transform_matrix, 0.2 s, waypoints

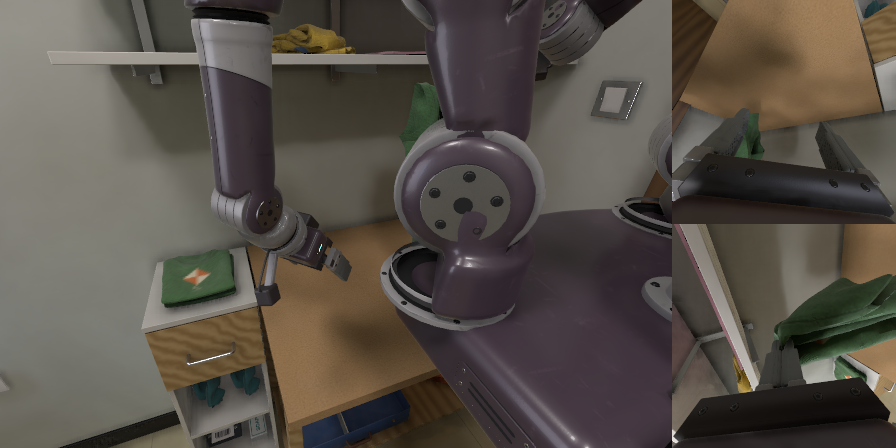R 420 -60 1275, 92 10 -38, -38 -4 -92, 4. L 300 252 1007, 42 -50 -76, 76 65 -1, 94. Base. Camera -142 380 1322, 84 -30 -46, -34 -94 0
right matrix: 0.103 -0.383 0.918 0.420 -0.995 -0.040 0.095 -0.060 0.000 -0.923 -0.385 1.275; gripper: 0.004
left matrix: -0.499 0.760 0.418 0.300 0.575 0.650 -0.497 0.252 -0.649 -0.008 -0.761 1.007; gripper: 0.094
base: 0.000 0.000 0.000

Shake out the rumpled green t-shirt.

right matrix: 0.103 -0.380 0.919 0.420 -0.995 -0.039 0.095 -0.060 -0.001 -0.924 -0.382 1.275; gripper: 0.000
